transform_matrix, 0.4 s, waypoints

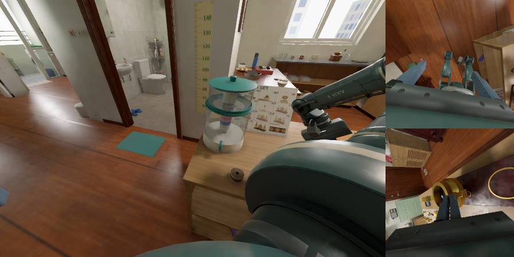R 35 -626 191, -75 -3 -66, 61 34 -72, 4. L 314 160 360, 0 0 -100, 0 -100 0, 110. Base. Head -37 36. Camera 99 -53 525, 65 -49 -59, -60 -80 0
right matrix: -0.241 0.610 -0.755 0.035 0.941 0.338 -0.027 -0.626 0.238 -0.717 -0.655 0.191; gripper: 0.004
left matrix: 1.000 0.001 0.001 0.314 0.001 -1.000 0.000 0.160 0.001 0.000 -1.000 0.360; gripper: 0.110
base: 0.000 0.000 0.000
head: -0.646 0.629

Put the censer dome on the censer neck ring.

right matrix: -0.242 0.617 -0.749 0.036 0.938 0.347 -0.018 -0.624 0.249 -0.707 -0.662 0.195; gripper: 0.020
left matrix: 1.000 0.001 0.000 0.314 0.001 -1.000 -0.001 0.160 0.000 0.001 -1.000 0.360
head: -0.644 0.629
